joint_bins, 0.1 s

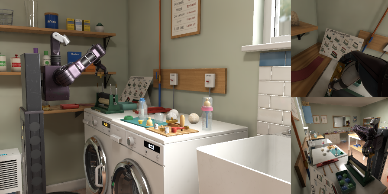R joints 126 -11 -99 78 87 -59 108, 463 279 1135, 0 48 -88, 100 0 0, 57, tips 13 3 105, 18 73 105, 3 73 105, -10 68 102, -23 70 92. Torso joints 618. Base. Camera -333 -1822 1157, 50 86 -9, 86 -50 0

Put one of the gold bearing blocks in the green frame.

124 126 130 127 122 126 130 134 128 128 128 128 128 128 128 128 128 128 128 128 128 128 128 128 128 128 128
